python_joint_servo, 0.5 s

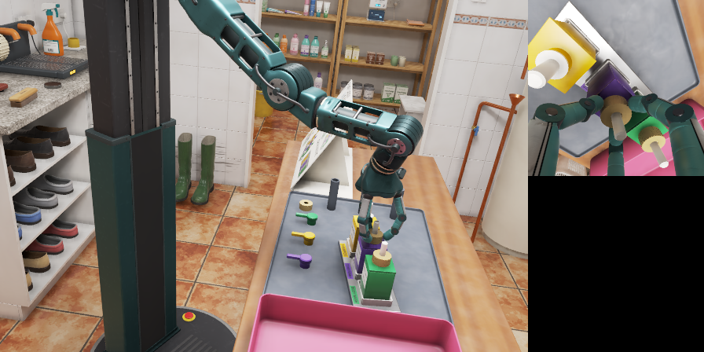R joints -4 48 39 21 -109 46, 596 57 128, 14 -12 -98, 76 -62 18, 35, tips 0 -26 153, 22 13 153, -23 13 153. Torso joints 828. Base. Camera 885 -862 692, -49 76 -44, 82 57 7
arm.servo_j([-0.073, 0.846, 0.686, 0.365, -1.903, 0.811])
arm.gripper.move(0.035)
arm.move_thumb(0.000, -0.026, 0.153)
arm.move_index(0.022, 0.013, 0.153)
arm.move_middle(-0.023, 0.013, 0.153)
torso.move(0.828)
base.move(0.000, 0.000, 0.000)

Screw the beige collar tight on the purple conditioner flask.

arm.servo_j([-0.054, 0.715, 0.946, 0.514, -1.573, 1.747])
arm.gripper.move(0.017)
arm.move_thumb(0.000, -0.005, 0.143)
arm.move_index(-0.002, -0.001, 0.138)
arm.move_middle(0.004, -0.002, 0.137)
